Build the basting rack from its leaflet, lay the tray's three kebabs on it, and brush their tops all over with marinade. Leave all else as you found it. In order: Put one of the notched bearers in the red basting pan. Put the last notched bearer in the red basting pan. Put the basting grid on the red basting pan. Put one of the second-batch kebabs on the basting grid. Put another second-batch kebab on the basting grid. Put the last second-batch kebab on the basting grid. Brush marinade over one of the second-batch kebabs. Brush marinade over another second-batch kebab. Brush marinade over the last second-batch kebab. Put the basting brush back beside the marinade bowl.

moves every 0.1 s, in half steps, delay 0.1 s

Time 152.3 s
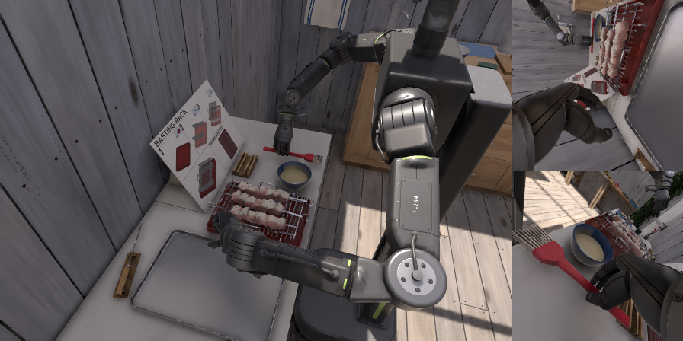C543 R536703495502600500477500403013t513524605i518550605m504550604r490549602l477546592e592627557 L481671372433571522469500405038t513486605i520435605m506435605r492466555l482467550e571630320

hold
hold
R502504500
R500510500500498500500
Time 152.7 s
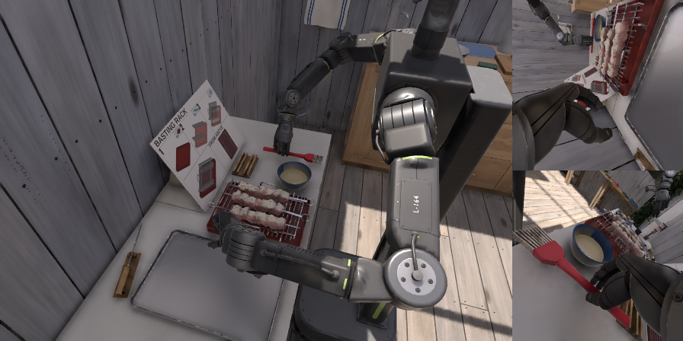C543 R536703494502600500477500403013t513524605i518550605m504550604r490549602l477546592e592627557 L481671372433571522469500405038t513486605i520435605m506435605r492466555l482467550e571630320

R500522500
R500530500498496500500
R502536500
R502536500
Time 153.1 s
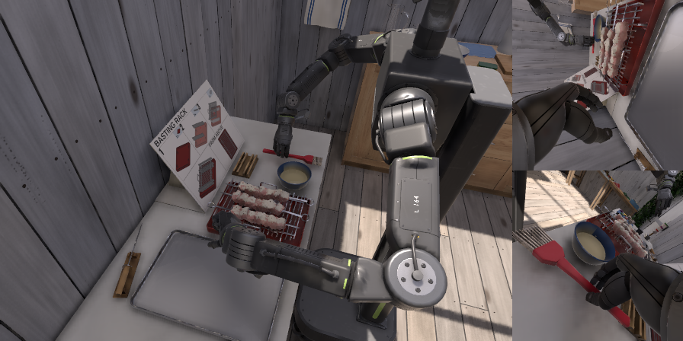C543 R536707494502600499479500402013t513524605i518550605m504550604r490549602l477546592e591629556 L481671372433571522469500405038t513486605i520435605m506435605r492466555l482467550e571630320

R502532500
R502528498
R502522500
R504516501
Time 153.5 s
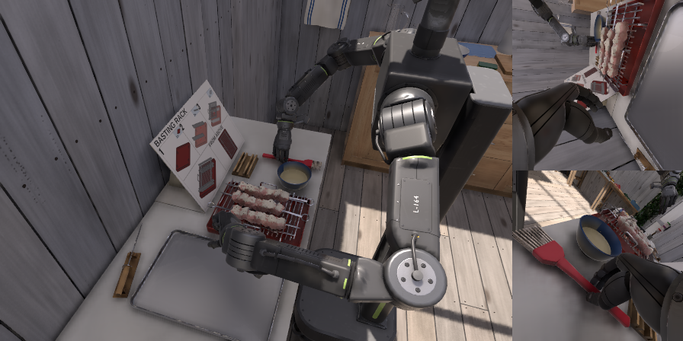C543 R536712494502600499479499402013t513524605i518550605m504550604r490549602l477546592e590632554 L481671372433571521469500405038t513486605i520435605m506435605r492466555l482467550e571630320

hold
hold
R502500500t500517494m500496498
hold
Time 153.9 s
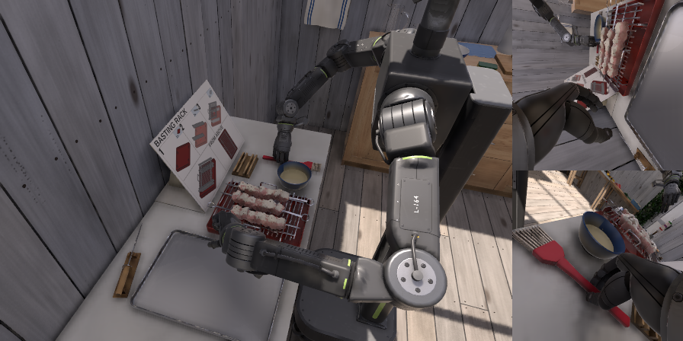C543 R536714494502600499479500402013t513524605i518550605m504550604r490549602l477546592e590633554 L481671372433571522469500405038t513486605i520435605m506435605r492466555l482467550e571630320

hold
Rt500508498i499495499m500497499r500499500
Rt500499500i500499500m500499500r500499500
Rt500499500i500501500m500501500r500501500l500501500
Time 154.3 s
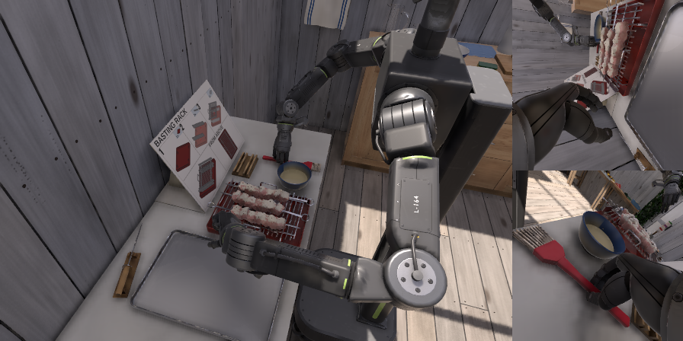C543 R536714494502600499479500402014t513524604i518551606m503550605r489549602l477546592e590633554 L481671372433571522469500405038t513486605i520435605m506435605r492466555l482467550e571630320

Rt500499500m500502500r500502500l500502500
Rt500499500i500502500m500503500r500503500l500503500
Rt500498500i500503500m500503500r500503500l500504500
Rt500493500i500509500m500508500r500509500l500508500
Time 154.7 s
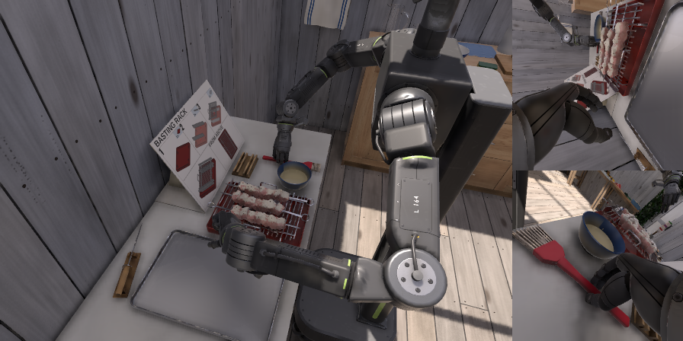C543 R536714494502600499479500402018t513522605i518553606m503553605r489552602l477549592e590633554 L481671372433571522469500405038t513486605i520435605m506435605r492466555l482467550e571630320

Rt500495500r500509500l500510500
Rr500507500l500508500
Rm500502501l500508500
Rm500501500
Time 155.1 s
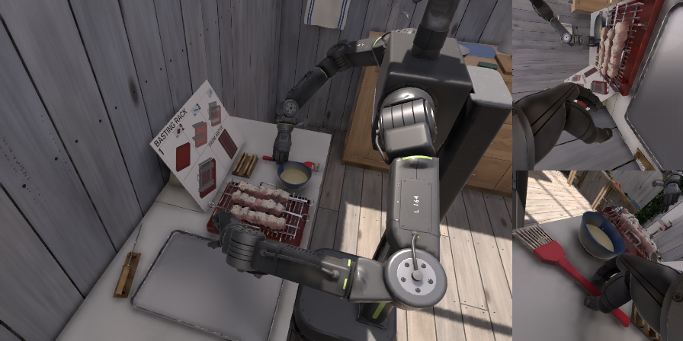C543 R536714494502600499479500402031t513517605i518561606m503560605r489560602l477558592e590633554 L481671372433571522469500405038t513486605i520435605m506435605r492466555l482467550e571630320

Rt499500500m500501500
R502494500
R502486500
R502470500
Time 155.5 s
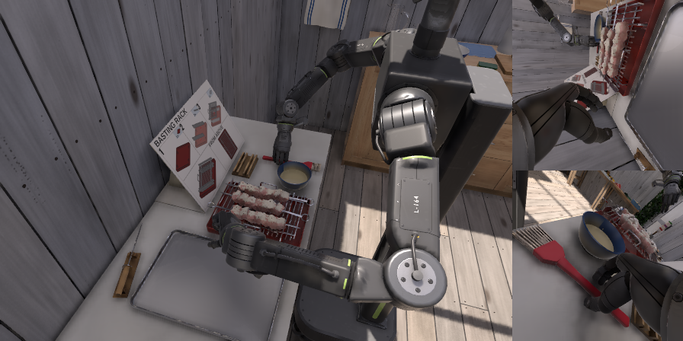C543 R536714494502600499479500402032t512517605i518562606m503561605r489561603l477563592e590633554 L481671372433571522469500405038t513486605i520435605m506435605r492466555l482467550e571630320

R504450501
R510432499e507462519
R523420495
R542416488
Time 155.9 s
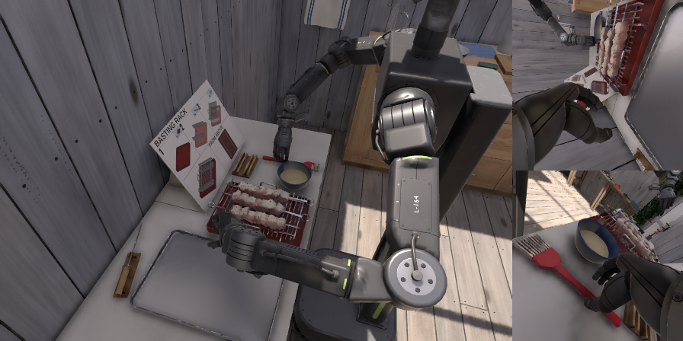C543 R537705494502600499479500402032t512517605i518562606m503561605r489561603l477563592e592627557 L481671372433571522469500405038t513486605i520435605m506435605r492466555l482467550e571630320

R566418479
R587424474
R601430470
R608434467
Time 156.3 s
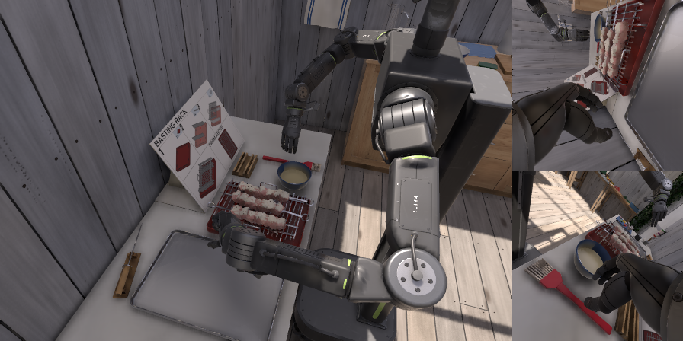C543 R547693491501600500479500402032t512517605i518562606m503561605r489561603l477563592e600621562 L481671372433571522469500405038t513486605i520435605m506435605r492466555l482467550e571630320

R608436467
R593444471
R574456476
R549470485
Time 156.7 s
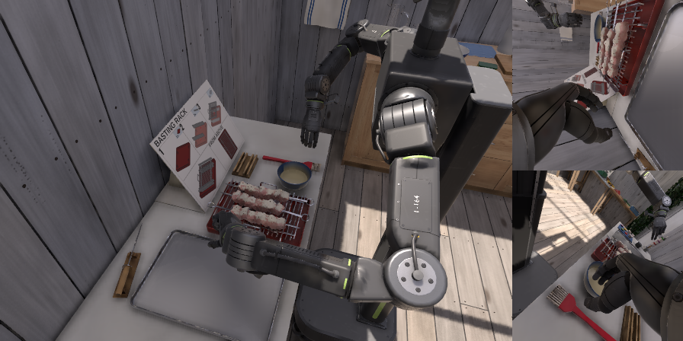C543 R563683486501600500479500402032t512517605i518562606m503561605r489561603l477563592e610617564 L481671372433571522469500405038t513486605i520435605m506435605r492466555l482467550e571630320

R527484492
hold
hold
hold
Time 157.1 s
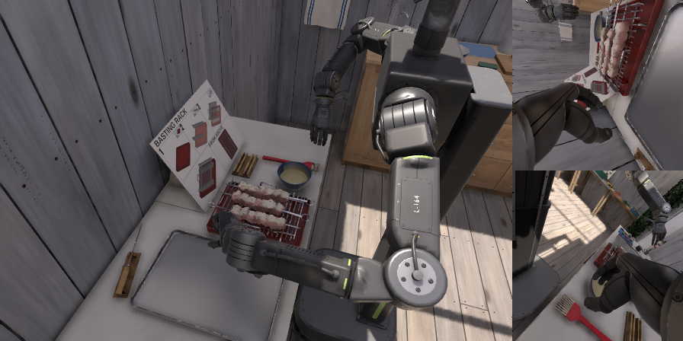C543 R567680485502600499479500402032t512517605i518562606m503561605r489561603l477563592e612616565 L481671372433571522469500405038t513486605i520435605m506435605r492466555l482467550e571630320

hold
hold
hold
hold
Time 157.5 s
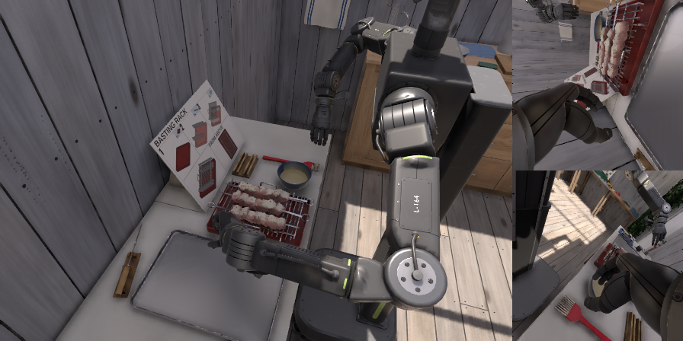C543 R567680485502600499479500402032t512517605i518562606m503561605r489561603l477563592e612616565 L481671372433571522469500405038t513486605i520435605m506435605r492466555l482467550e571630320

hold
hold
hold
hold
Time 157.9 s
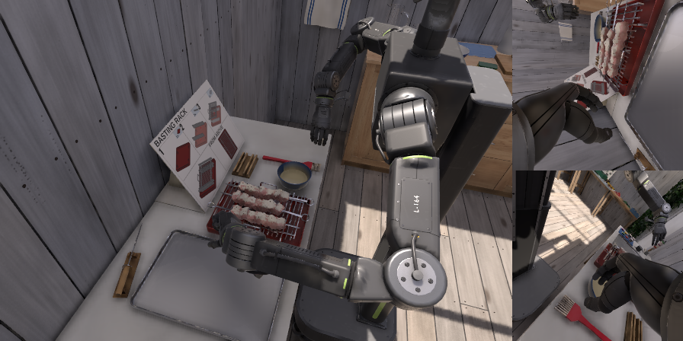C543 R567680485502600499479500402032t512517605i518562606m503561605r489561603l477563592e612616565 L481671372433571522469500405038t513486605i520435605m506435605r492466555l482467550e571630320

hold
hold
hold
hold
